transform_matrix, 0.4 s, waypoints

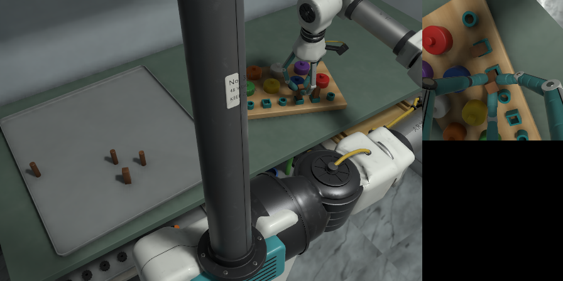R 484 -532 82, 12 -13 -98, -26 95 -16, 15, tips 0 -14 199, 10 6 199, -13 7 199. Base. Camera -164 134 836, 59 -33 -74, -49 -87 0
matrix: -0.959 -0.259 0.119 0.484 -0.274 0.953 -0.131 -0.532 -0.079 -0.158 -0.984 0.082; gripper: 0.015; thumb: 0.000 -0.014 0.199; index: 0.010 0.006 0.199; middle: -0.013 0.007 0.199
base: 0.000 0.000 0.000

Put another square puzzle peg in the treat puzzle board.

matrix: -0.963 -0.263 0.063 0.486 -0.264 0.964 -0.009 -0.535 -0.058 -0.025 -0.998 0.074; gripper: 0.000; thumb: 0.000 -0.012 0.199; index: 0.009 0.004 0.198; middle: -0.010 0.004 0.198
